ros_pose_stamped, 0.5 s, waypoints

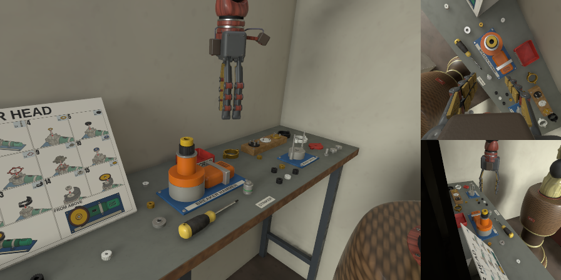R 518 -175 251, -1 0 -100, 69 -72 0, 73. Camera 212 401 411, 49 -80 -36, -85 -53 3
pose: {position: {x: 0.5182, y: -0.1749, z: 0.2510}, orientation: {x: -0.928, y: -0.372, z: 0.004, w: 0.001}}
gripper: {position: 0.0728}

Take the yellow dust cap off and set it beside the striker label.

pose: {position: {x: 0.5936, y: -0.1000, z: 0.2075}, orientation: {x: -0.795, y: -0.606, z: 0.001, w: -0.001}}
gripper: {position: 0.0543}
